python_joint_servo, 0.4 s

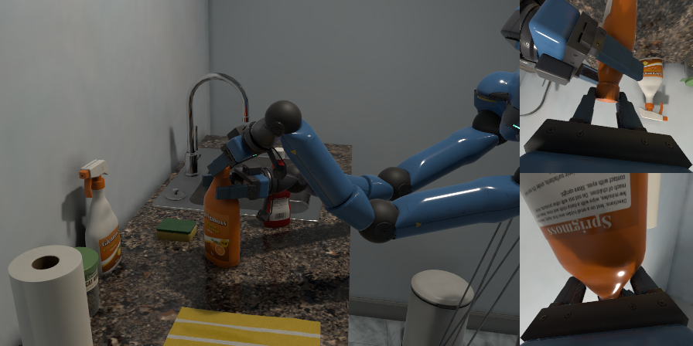R joints -33 63 45 20 -14 -19, 799 277 203, 79 61 9, -62 79 1, 71. L joints 13 70 73 31 -101 -24, 784 265 250, 67 -36 -65, 47 88 0, 38. Torso joints 498. Camera 516 1328 681, 15 -91 -38, -98 -17 2
right.servo_j([-0.579, 1.094, 0.793, 0.353, -0.244, -0.329])
right.gripper.move(0.071)
left.servo_j([0.229, 1.219, 1.282, 0.532, -1.755, -0.411])
left.gripper.move(0.038)
torso.move(0.498)

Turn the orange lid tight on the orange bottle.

right.servo_j([-0.577, 1.094, 0.755, 0.407, -0.228, -0.389])
right.gripper.move(0.062)
left.servo_j([0.280, 1.323, 1.012, 0.743, -1.761, -0.698])
left.gripper.move(0.029)
